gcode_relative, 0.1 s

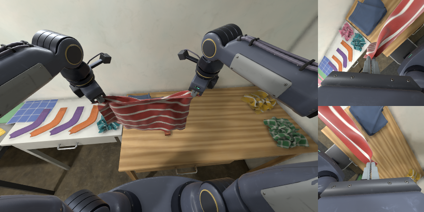R 414 -186 1254, 26 0 -97, 79 -58 21, 3. L 416 184 1254, 26 0 -97, -79 -57 -22, 2. Base. Head -6 49. Camera 65 -8 1598, 65 -6 -76, -10 -100 0

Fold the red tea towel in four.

T1 G91 G1 X0.0 Y0.0 Z0.0 A0.0 B0.0 C0.0 S1.7
T2 G91 G1 X0.0 Y0.0 Z0.0 A0.0 B0.0 C0.0 S0.2
